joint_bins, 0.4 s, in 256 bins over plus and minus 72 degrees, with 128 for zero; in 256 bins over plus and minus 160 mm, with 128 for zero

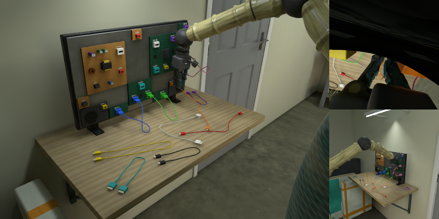R joints 129 16 26 74 -35 -59 17, 928 -203 131, 10 1 -99, 10 -100 0, 12. Torso joints 550. Camera 14 575 589, 71 -54 -45, -60 -80 1

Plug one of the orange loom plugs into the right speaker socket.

125 127 129 123 129 126 126 0 128
